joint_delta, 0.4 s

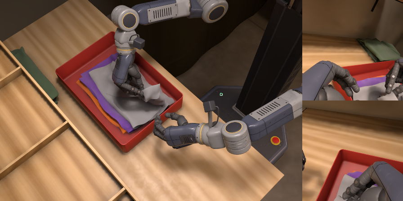R joints 12 9 5 93 30 -84 1, 452 -179 140, -22 54 -81, 96 -3 -27, 0, tips 14 39 125, 24 47 125, 6 49 127, -10 43 56, -22 42 51. L joints 3 9 -15 80 59 -55 2, 465 -49 159, -22 -82 -53, -97 22 7, 13, tips 16 -34 122, 23 -62 124, 6 -63 124, -10 -40 65, -21 -39 59. Torso joints 712. Base. Camera 759 272 1079, -29 -37 -88, -74 67 -4

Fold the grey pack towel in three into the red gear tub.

R500500500499500500500500t508545473i492480490m497477484r500500500l500500500 L491458498489616565313501t499505503i501498502m500499502r500500502l500500501
